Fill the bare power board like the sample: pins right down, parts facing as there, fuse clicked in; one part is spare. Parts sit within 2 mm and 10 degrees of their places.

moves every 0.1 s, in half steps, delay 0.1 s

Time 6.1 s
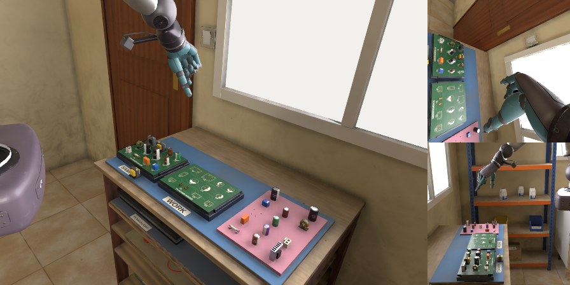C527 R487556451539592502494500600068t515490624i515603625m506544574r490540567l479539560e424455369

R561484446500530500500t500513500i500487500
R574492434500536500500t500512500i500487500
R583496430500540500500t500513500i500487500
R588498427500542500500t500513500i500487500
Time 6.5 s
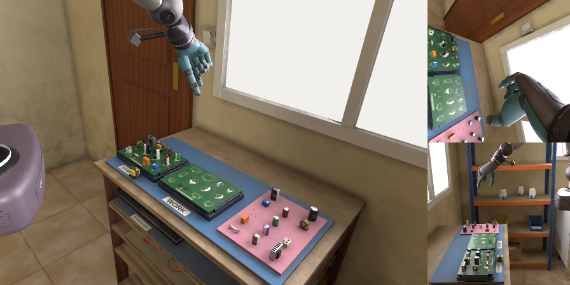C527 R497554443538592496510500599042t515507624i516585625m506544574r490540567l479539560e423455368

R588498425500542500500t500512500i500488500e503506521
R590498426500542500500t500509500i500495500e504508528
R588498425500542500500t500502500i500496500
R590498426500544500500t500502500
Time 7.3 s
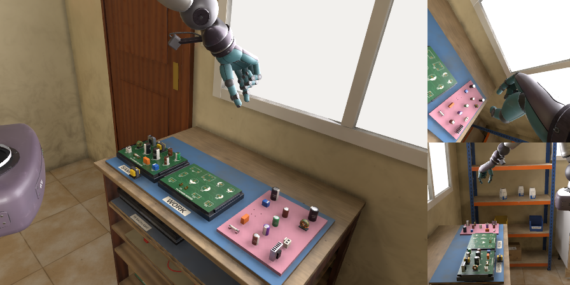C527 R525555419531593479555500584008t516530623i516563623m506543573r490540565l479539559e428459378

R586524427500542500500t499491502i499510502m500500501r500500501l500500501
R585534429500542500500
R581544432500542500500m500500502
R575558437500544498500
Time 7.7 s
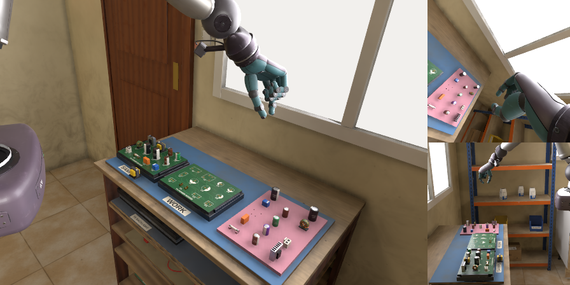C527 R539559408526593473572500569016t515525624i515569625m506543574r490540566l478539559e435465386

R568568443500544498500
R560580450500544498500e551582585
R552588458500542500500
R540598466500542500500
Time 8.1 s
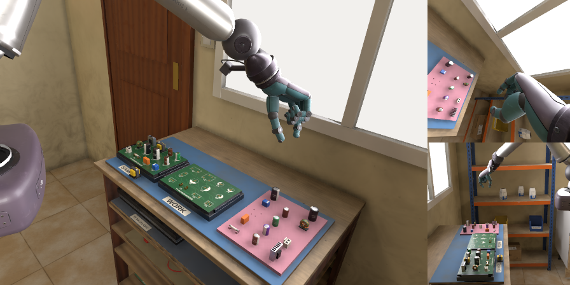C527 R550570399518593467587500549020t515522624i515571625m506543574r490540566l478539559e443477399

R533604472500542500500
R523610480500542498500
R515606487500540498500
R508578492498528498500
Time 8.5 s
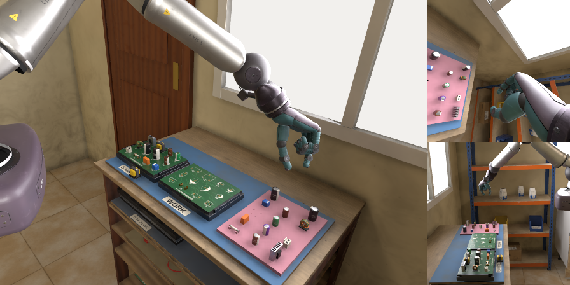C527 R555587395510593464596501528020t515522624i515571625m506543574r490540566l478539559e449495412

hold
hold
R498502498500502500500
R498500498
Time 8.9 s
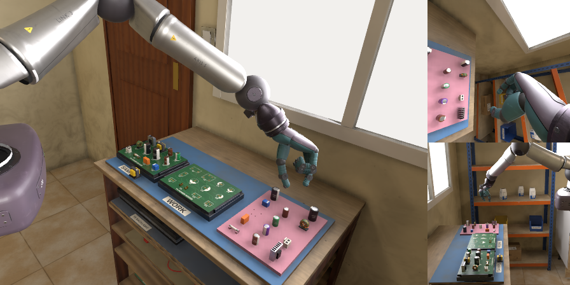C527 R556594394507593463598500519020t515522624i515571625m506543574r490540566l478539559e449502416

hold
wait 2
R499502496
R501508496496500499500
R503518497493498496500e505520507
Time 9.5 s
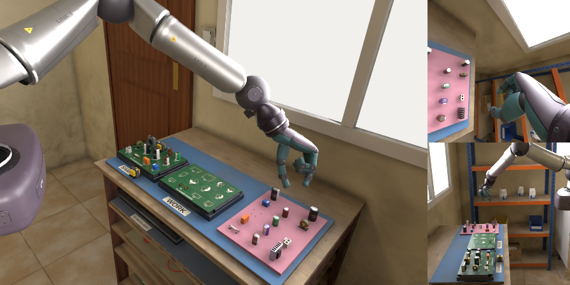C527 R556595394507593463598500518020t515522624i515571625m506543574r490540566l478539559e449503417

R506528499487496495500e506528510
R508536502485494493500e508528508
R509544506483492492500e510536510
R510552512484488490500e512542511
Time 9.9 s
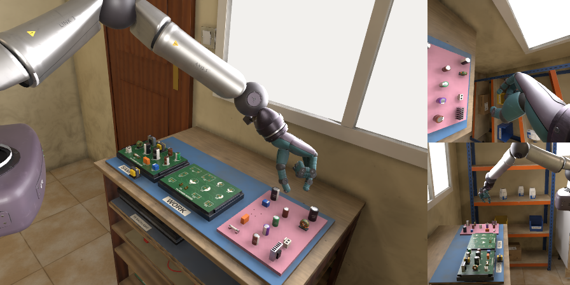C527 R557599394510590457598499520020t515522624i515571625m506543574r490540566l478539559e450507418

R512560521484484490500e512546511
R510568531488480491500e512550511
R505574540492476492500e512552511
R500580547495472495500e510552510
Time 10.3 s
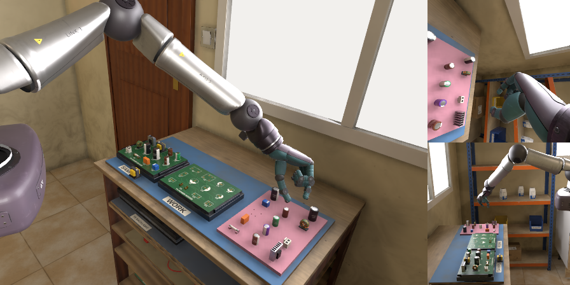C527 R559609398518585450596496529020t515522624i515571625m506543574r490540566l478539559e452515420

R491584549498472500500e510550508
R485584550500472502500e508550508
R479580549501474504500
R476574544503476507500
